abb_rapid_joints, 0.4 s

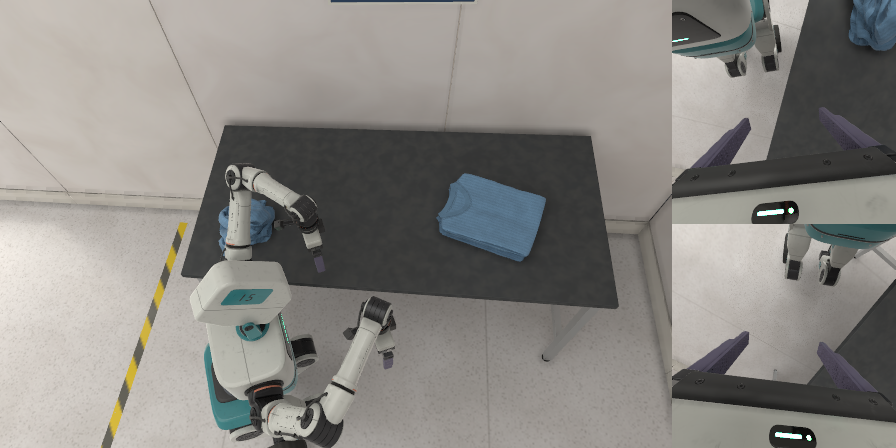R joints 150 26 -122 85 -39 97 -133, 411 -155 1075, 0 0 -100, 0 100 0, 128. L joints 155 44 -111 106 -40 104 -120, 312 202 1075, 0 0 -100, 0 100 0, 128. Torso joints 214. Base. Camera 287 -605 2553, 7 51 -86, 95 -28 -9
T_ROB_R: MoveAbsJ [150.3,26.1,-122.0,85.5,-38.8,97.1,-133.1], vmax, fine, tool0;
T_ROB_R: g_MoveTo 128.0;
T_ROB_L: MoveAbsJ [154.8,44.3,-110.9,106.4,-39.9,103.7,-120.3], vmax, fine, tool0;
T_ROB_L: g_MoveTo 128.0;
Set_torso [213.6];
Set_base [0.0,0.0,0.0];

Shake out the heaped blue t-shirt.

T_ROB_R: MoveAbsJ [150.2,25.9,-121.9,85.3,-38.9,97.1,-133.1], vmax, fine, tool0;
T_ROB_L: MoveAbsJ [154.8,44.5,-110.9,106.5,-40.0,103.8,-120.3], vmax, fine, tool0;
Set_base [8.9,0.3,7.1];
